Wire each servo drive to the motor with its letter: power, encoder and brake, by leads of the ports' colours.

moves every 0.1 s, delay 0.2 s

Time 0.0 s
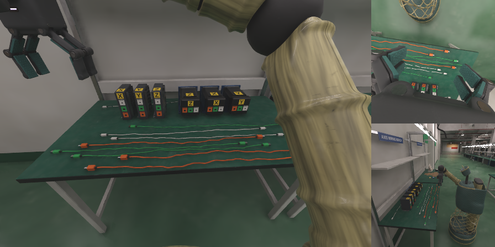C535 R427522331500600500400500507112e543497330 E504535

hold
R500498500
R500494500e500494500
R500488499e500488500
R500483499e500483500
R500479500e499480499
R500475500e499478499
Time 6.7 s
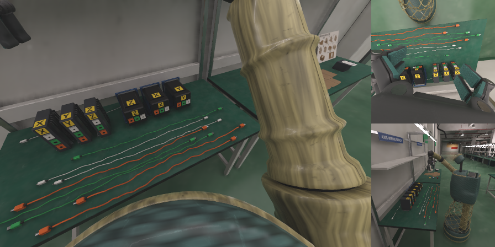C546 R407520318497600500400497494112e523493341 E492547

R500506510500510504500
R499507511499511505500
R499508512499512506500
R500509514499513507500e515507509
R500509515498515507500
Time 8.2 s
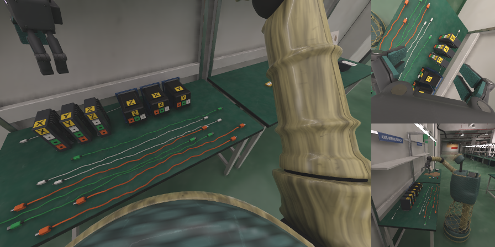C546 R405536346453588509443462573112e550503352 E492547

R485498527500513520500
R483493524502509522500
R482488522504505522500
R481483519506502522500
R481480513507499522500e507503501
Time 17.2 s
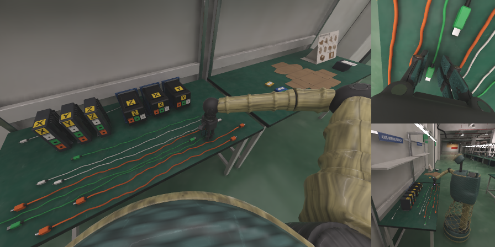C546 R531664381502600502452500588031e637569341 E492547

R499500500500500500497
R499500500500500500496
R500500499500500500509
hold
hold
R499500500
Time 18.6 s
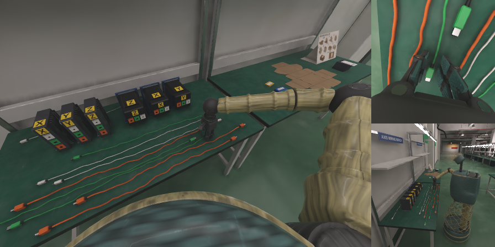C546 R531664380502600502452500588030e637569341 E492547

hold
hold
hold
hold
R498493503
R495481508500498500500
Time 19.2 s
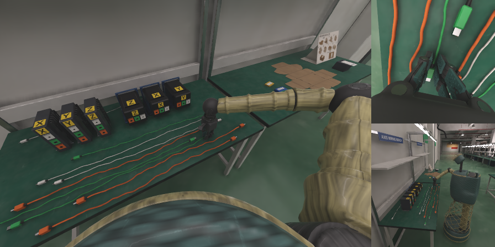C546 R531664380503600502452500588014e637569341 E492547

R492471512500490500500e495487503
R491468514500480500500e493487504
R490471517500474500500e493489505
R489477518500471500500e490490507
R487482520500470500500e487491509
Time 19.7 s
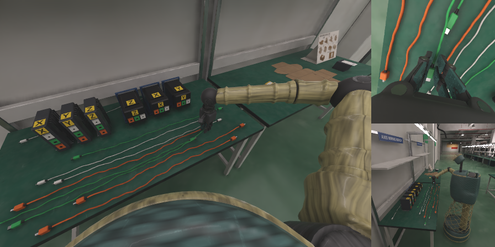C546 R527651387502600502431500572014e634563343 E492547

R486485523500470500500e486494510
R485489524501470500500e484495511
R485493525501470500500e483498512
R485495526501470500500e483501512
R484498526501469500500e483503512
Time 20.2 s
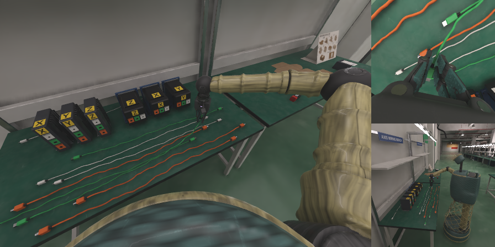C546 R519643400501600503403500523014e626559349 E492547

R484500525500469500500
R484500526500470500500
R483500528501472500500e478503513
R482502530501475500500e478508513
R482509530501485500500
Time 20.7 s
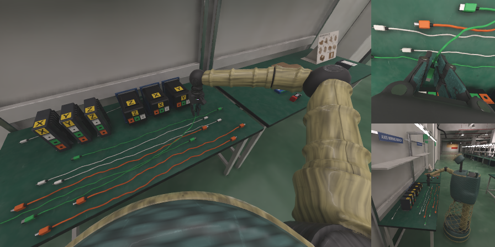C546 R511643415499600503406500466014e615561356 E492547

R484515528501495500500
R488518521
R493517513
R496510507e496509502
R498502505e498505501
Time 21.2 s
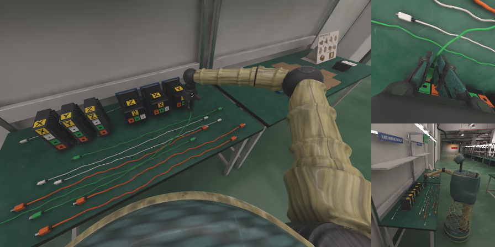C547 R503651428499600503412500453014e603565363 E492547

R498500504
R497499503
R498500501
hold
hold
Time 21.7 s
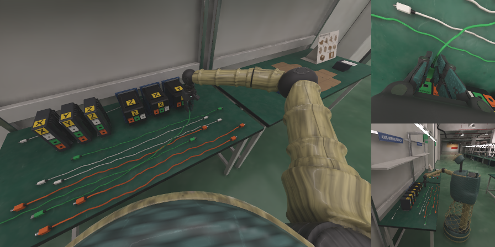C547 R502651430498600504411500454014e601566363 E492547

hold
R499500500
R498500502
R498500504499499501500
R498500505
R498499505500500500500
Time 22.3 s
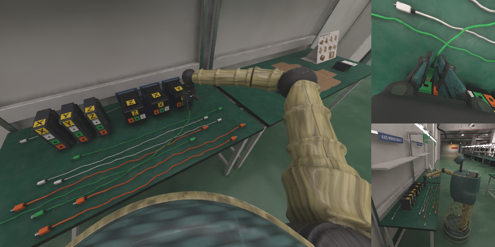C546 R502651431498600503412500453014e600566364 E492547

R497499505
R497499505
R497500505
R497500504
R497500504
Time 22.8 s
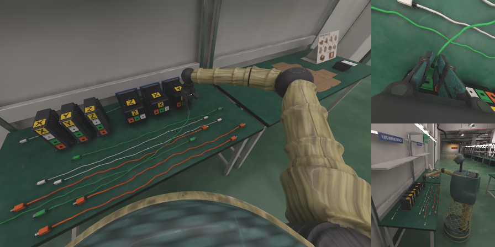C546 R501651434498600503412499453014e598566365 E492547

R497499505
R497500505
R497500506e494504503
R497500506e496506502
R496500507e495503502
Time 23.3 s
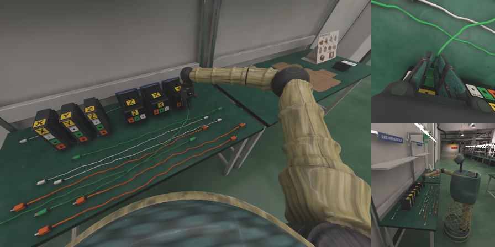C546 R499651436498600503412499453014e595567366 E492547

R496500508
R496500508
R495500509
R494500511
R493500513
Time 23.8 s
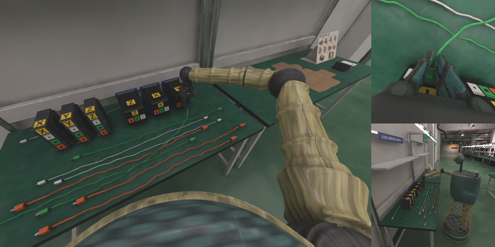C546 R498651438498600502412499453014e593568367 E492547

R499501501501500501500 B500500500
R500501501502500501500
hold
hold
hold
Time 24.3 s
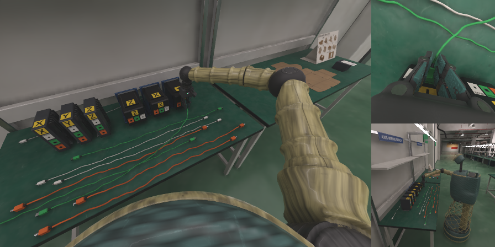C546 R498651437498600501412499453014e593567366 E492547

hold
R499500500502500501500
R500500498
hold
hold
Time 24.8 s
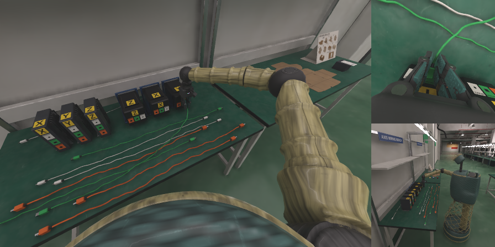C547 R498651437498600503412499453014e594567366 E492547

R500499499
R499499500
R499499502
R498499503
R498499504
R497499505
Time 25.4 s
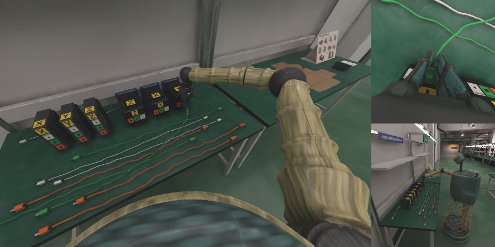C546 R498651438498600502412499453014e594567366 E492547

R497499507
R499500501500500500500
hold
hold
hold
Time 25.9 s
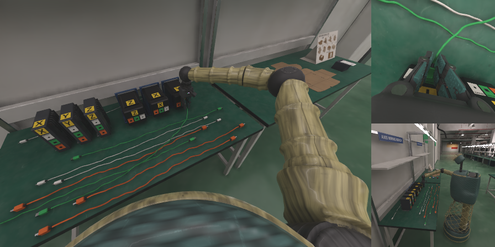C547 R498651437498600501412499453014e593567366 E492547

hold
hold
R499499500502500501500
R500499499502500500510
hold
hold
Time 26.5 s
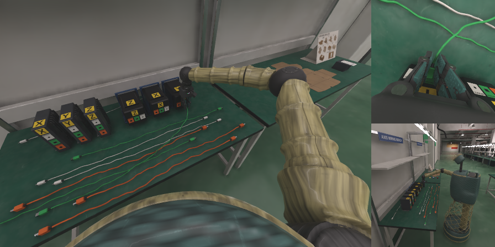C547 R498651437498600503412500453016e594566366 E492547

R501500500
R501500500
hold
hold
hold
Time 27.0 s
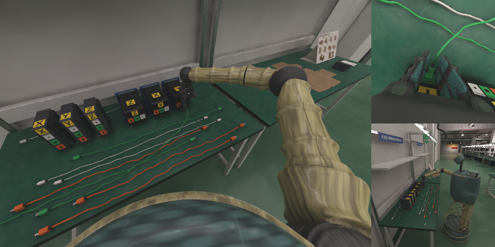C547 R498651437498600503412500453025e594566366 E492547

R503491493
R506482486500501500535
R508476476500502501500e521487491
R509476469499506500500e526488488
R509482466499515500500e523489489
R507488466499524500500e519488490
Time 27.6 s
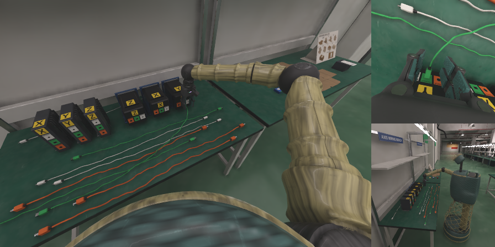C546 R502642428498600503410499457060e603561362 E492547

R506493465499529500500e516490491
R504495465499530500500e516493491
R504498465499530500500e514495492
R504501466499531500500e511494493
R505503466499531500500e511495493
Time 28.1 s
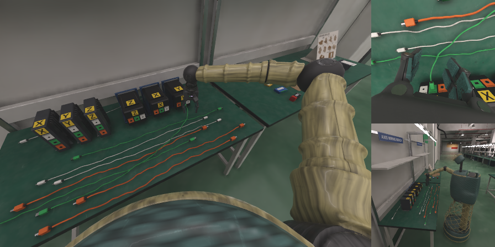C546 R505638409499600504400499508060e612556357 E492547

R503504465499530500500e509496494
R503507466499529500500e508500495
R503510467499530500500e507503496
R503514469499530500500e506505497
R503517470499530500500e504505498
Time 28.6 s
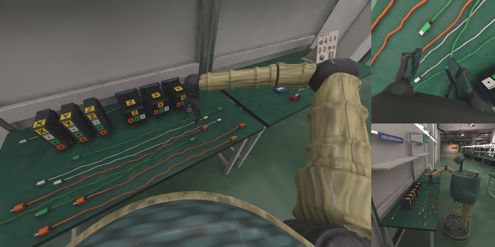C547 R507641390501600503421499561060e618554353 E492547

R503520472499529500500e503508499
R503522474500527500500e504509499
R502521479500518500500e502509500
R501515485500509500500e502507500
R500508492
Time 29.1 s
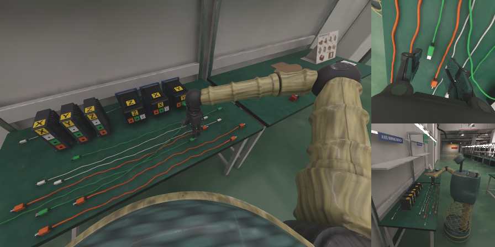C546 R509652375502600502460499591060e620558353 E492547

hold
hold
hold
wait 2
R501500499
hold
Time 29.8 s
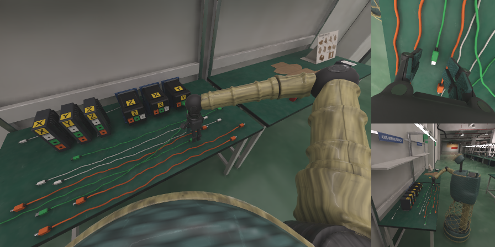C546 R509654373502600502462499593060e621559353 E492547

hold
hold
R492504498499498500470
R485508496499495500500
R485513496500494499500
